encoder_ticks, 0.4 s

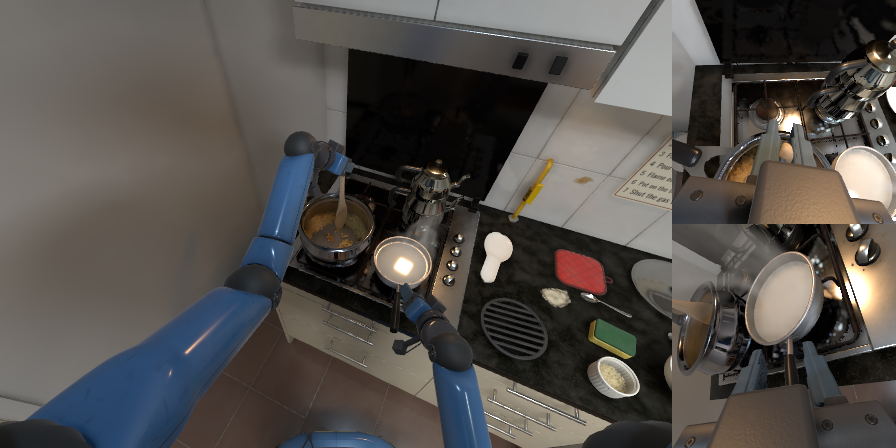R joints -1 -25 125 6 -45 37, 463 -197 200, 82 8 -57, -32 -76 -56, 42. L joints -14 46 68 20 -69 -26, 783 -29 366, 57 -47 -67, -64 -77 0, 14. Torso joints 839. Base. Head 0 50. Camera 108 0 911, 64 0 -77, 0 -100 0
2042,1766,3471,2112,1532,2465,42,1893,2566,2817,2280,1259,1755,14,839,0,0,2048,2049,2617

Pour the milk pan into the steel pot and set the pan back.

2043,1766,3471,2112,1532,2465,42,1957,2546,2856,2321,1219,1706,0,839,0,0,2048,2051,2616
